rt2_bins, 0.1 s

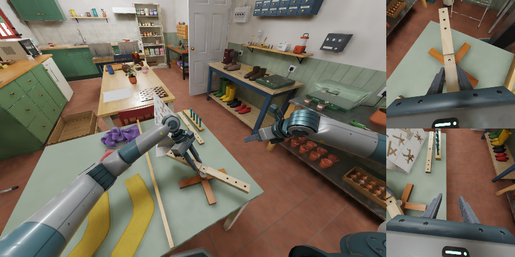R 543 -389 223, 58 8 -81, 14 -99 0, 54. L 512 -103 114, -32 -41 -86, -79 61 0, 36. Base. Head -10 40. Camera 139 -17 681, 75 -13 -65, -17 -98 0

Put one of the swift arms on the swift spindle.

0 128 128 128 128 128 128 148 128 128 123 128 128 128 204 128 128 128 128 128
